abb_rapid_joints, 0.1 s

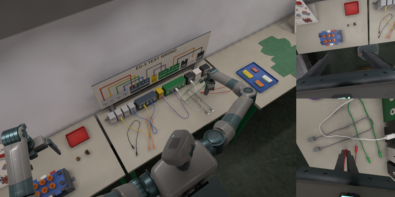R joints 75 76 -91 78 90 -73 -63, 528 -674 64, 1 0 -100, 91 -42 1, 10. L joints 0 125 18 91 126 -104 11, 428 549 543, 0 0 -100, 0 -100 0, 128. Torso joints 787. Base. Camera -138 263 1513, 50 -28 -82, -53 -85 -4
T_ROB_R: MoveAbsJ [75.3,76.4,-91.5,77.8,89.7,-73.1,-63.4], vmax, fine, tool0;
T_ROB_R: g_MoveTo 10.4;
T_ROB_L: MoveAbsJ [-0.2,124.8,17.5,90.9,126.2,-103.5,11.1], vmax, fine, tool0;
T_ROB_L: g_MoveTo 128.0;
Set_torso [787.3];
Set_base [0.0,0.0,0.0];

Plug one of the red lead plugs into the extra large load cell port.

T_ROB_R: MoveAbsJ [80.8,81.1,-86.9,83.5,89.1,-79.8,-43.5], vmax, fine, tool0;
T_ROB_R: g_MoveTo 0.3;
Set_base [-0.1,0.0,0.0];
